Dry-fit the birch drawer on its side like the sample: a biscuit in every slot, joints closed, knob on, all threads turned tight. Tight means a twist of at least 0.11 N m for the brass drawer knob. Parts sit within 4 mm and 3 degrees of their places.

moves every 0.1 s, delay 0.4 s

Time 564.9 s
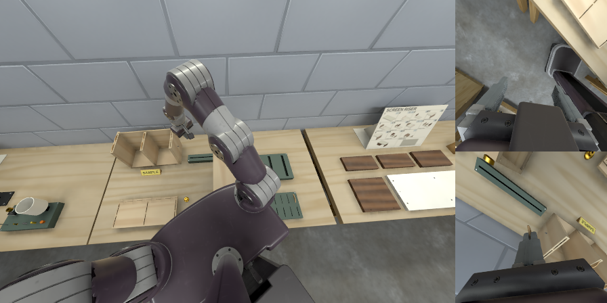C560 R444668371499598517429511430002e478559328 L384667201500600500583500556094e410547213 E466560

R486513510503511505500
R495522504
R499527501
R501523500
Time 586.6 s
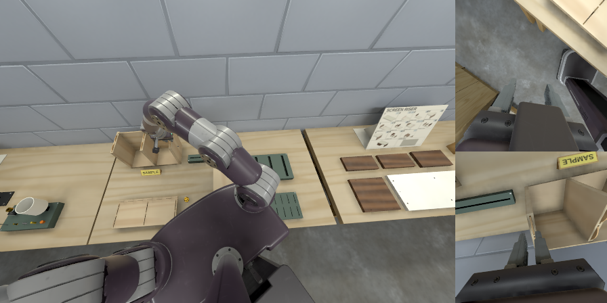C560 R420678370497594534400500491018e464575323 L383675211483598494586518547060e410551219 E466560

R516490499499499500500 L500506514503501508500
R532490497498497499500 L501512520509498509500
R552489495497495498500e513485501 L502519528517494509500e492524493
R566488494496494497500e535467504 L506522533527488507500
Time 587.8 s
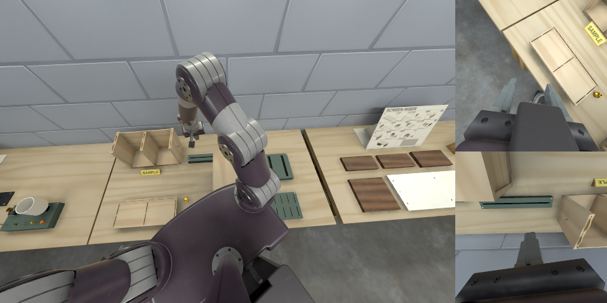C560 R464667367497597523403503475000e489551324 L386691235460583539563494578060e396577205 E466560

R571486494495493498500 L536522532540496479500
R572486494495493498500 L539523533538502478500
R572487495495493497500 L542524533536506478500
R572487496495493497500 L537520528528507482500
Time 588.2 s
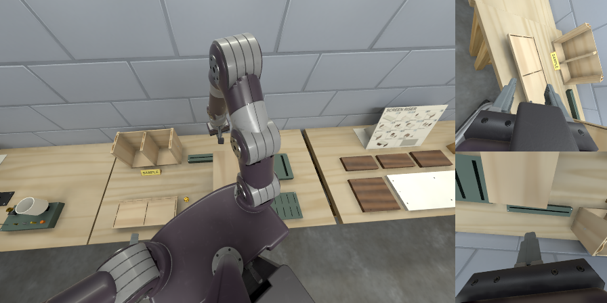C560 R494661364498599516406503465000e507542324 L396700248461556573537437569060e397606185 E466560

R572487496495493497500 L529515522519505486500
R570487495495493498500 L516508513510503492500
R566488495495493498500 L506503505
R553490496496495498500 L501500501
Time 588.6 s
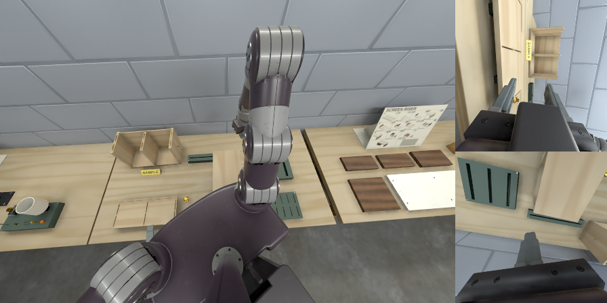C560 R523656361498600510411502455000e523538320 L410710261473520594511403523060e406639179 E466560

R537492497497496498500
R520495499
R508498500
hold
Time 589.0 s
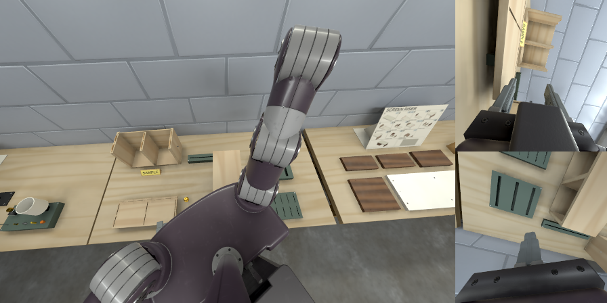C560 R551650359498600503416500446000e536537317 L418714266479505598499400504060e411652182 E466560

hold
hold
hold
R499500501
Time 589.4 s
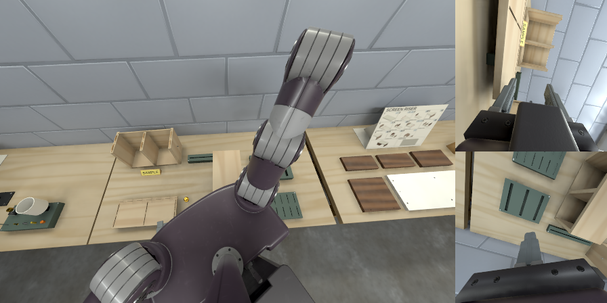C560 R561648358499600500418499443000e540538317 L418714266479505598499400505060e411652183 E466560

R498501501
hold
R499500500
hold
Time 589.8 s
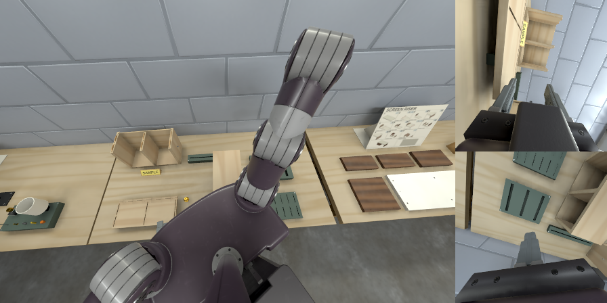C560 R561649358499600500418500443000e540538317 L418714266479505598499400505060e411652183 E466560

hold
L501514494
L501527489
L500530491
L499525499499501500500
L497516513
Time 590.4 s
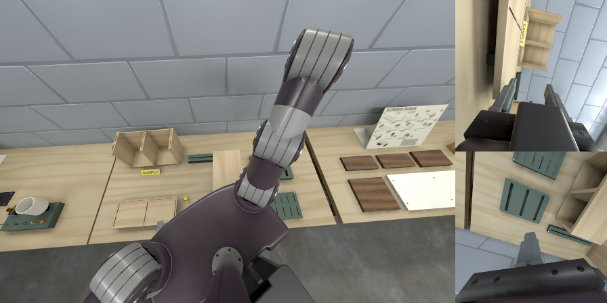C560 R561649358499600500418500443000e540538317 L418714266479505598499400505060e413653182 E466560

L494508526
L493503533
L493502535
L494502532
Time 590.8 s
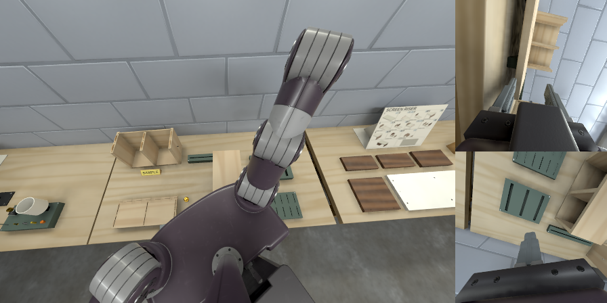C560 R561649358499600500418500443000e540538318 L418725263479505598499400505060e416660185 E466560

L496502527
L498501516
hold
hold
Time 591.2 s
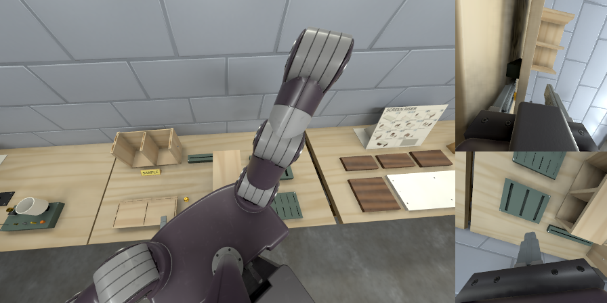C560 R561649358499600500418500443000e540538317 L415727277481505598499400505060e400663210 E466560

L500499499500499500460
L499499499500500500460
L499499500500500500460
L499500500500500500480
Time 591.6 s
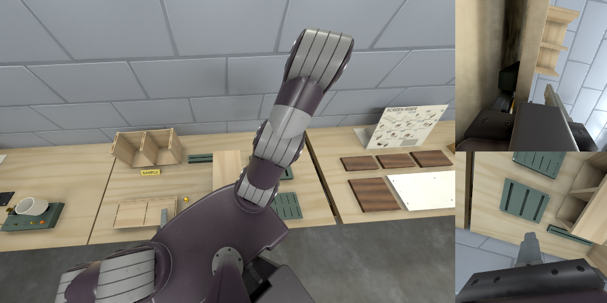C560 R561649358499600500418500443000e540538317 L414728283480505598499400505060e398664219 E466560

hold
hold
L501497499
L501491499
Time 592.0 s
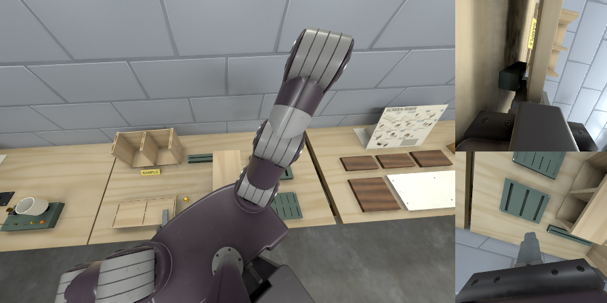C560 R561649358499600500418500443000e540538317 L414728283480506598499400506020e398664219 E466560

L500484499
L499481500
L500481500
L500487500
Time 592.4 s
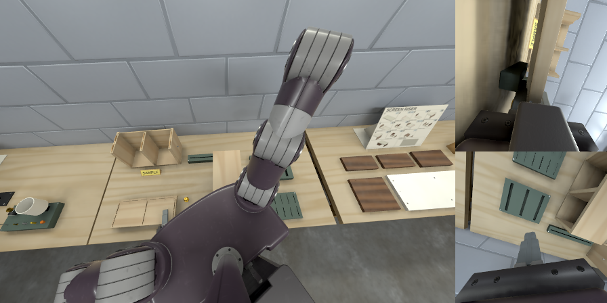C560 R561649358499600500418500443000e540538317 L414728283480507598498400506020e397663219 E466560

hold
hold
hold
L492490506503498512500
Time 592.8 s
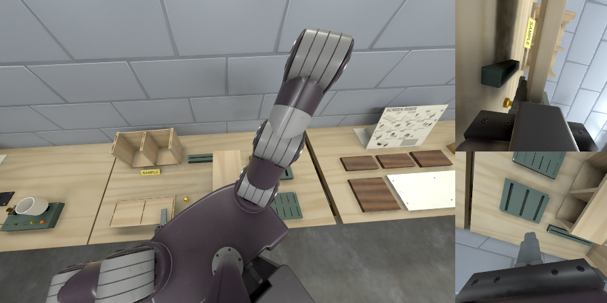C560 R561649358499600500418500443000e540538317 L414721283480507598498400506020e394659219 E466560

L482480514505497523500
L475472521506496530500
L473469525506496533500
L477471523506496531500
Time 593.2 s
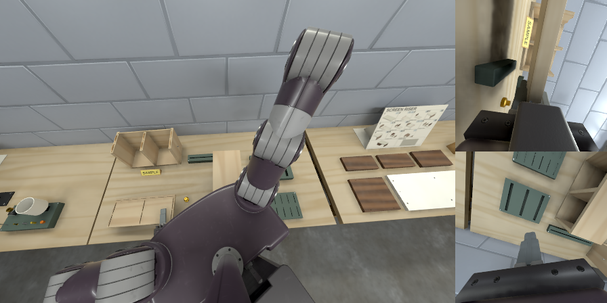C560 R561649358499600500418500443000e540538317 L413720284479506598498400505020e393658219 E466560

Re500501500 L482475519504497526500e508488532
Re500502500 L484478517503497524500e521483519
Re500502499 L482475520503497528500e528480513
Re500502499 L480469524504496533500e524482512
